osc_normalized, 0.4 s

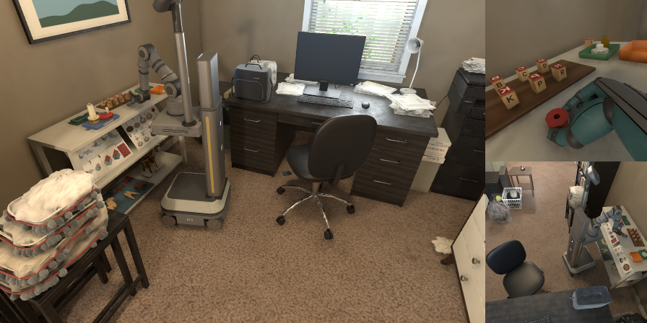R 488 -179 814, 79 11 -60, 13 -99 0, 16, tips 13 19 104, 13 57 105, 5 38 52. Base. Camera -591 1683 1644, 11 -82 -56, -99 -13 0

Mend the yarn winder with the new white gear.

[-0.001, -0.004, 0.000, 0.000, 0.000, 0.000, 0.56, -0.003, -0.064, 0.011, -0.007, 0.060, 0.013, 0.000, 0.000, 0.000, 0.000, 0.000, 0.000]
